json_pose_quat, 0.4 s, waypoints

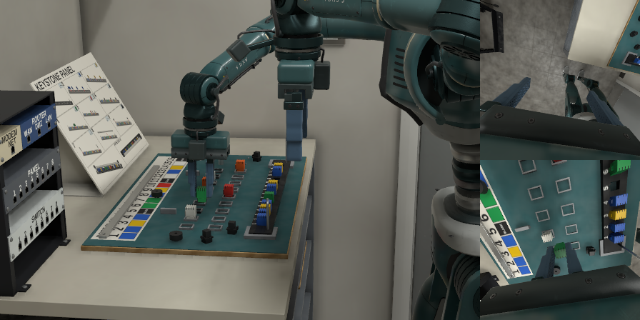R 512 -84 963, 1 0 -100, -100 0 -1, 21. L 292 297 1180, 0 0 -100, 0 -100 0, 110. Base. Camera 216 1381 1487, 14 -95 -30, -99 -14 -2
{"right": {"position": [0.512, -0.084, 0.963], "rotation": [0.005, -0.708, 0.706, -0.005], "gripper": 0.021}, "left": {"position": [0.292, 0.297, 1.180], "rotation": [0.000, 1.000, 0.001, 0.000], "gripper": 0.110}, "base": [0.000, 0.000, 0.000]}

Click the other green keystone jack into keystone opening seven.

{"right": {"position": [0.422, -0.183, 0.987], "rotation": [0.002, -0.708, 0.706, -0.002], "gripper": 0.000}}
